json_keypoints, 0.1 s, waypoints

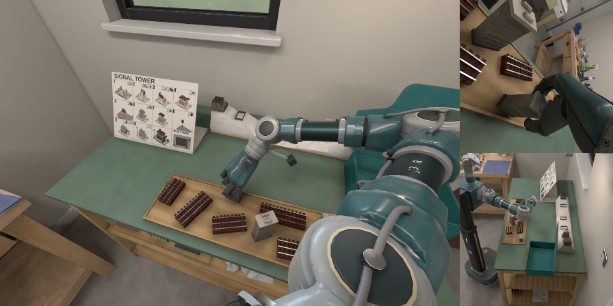R 366 -299 88, 38 14 -91, -34 94 0, 45, tips 15 15 124, 23 75 125, 6 75 125, -10 40 66, -22 39 59. Base. Head -42 46. Camera 111 -60 608, 52 -46 -72, -67 -74 0
{"arm": {"points": [320.2, -316.2, 198.0, 377.3, -329.7, 88.4, 355.4, -268.7, 88.6], "thumb": [14.8, 15.3, 124.5], "index": [23.5, 74.9, 125.3], "middle": [5.9, 75.4, 125.0], "ring": [-9.8, 40.2, 66.0], "little": [-21.5, 39.2, 59.4]}, "base": [0.0, 0.0, 0.000], "head": [-0.733, 0.801]}

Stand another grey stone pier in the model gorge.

{"arm": {"points": [319.5, -315.6, 196.7, 374.8, -323.5, 87.5, 358.2, -275.0, 87.5], "thumb": [14.9, 22.7, 124.5], "index": [23.5, 66.7, 125.3], "middle": [5.9, 69.0, 125.0], "ring": [-9.8, 40.2, 66.1], "little": [-21.1, 38.5, 58.7]}, "base": [0.0, 0.1, 0.000], "head": [-0.723, 0.799]}
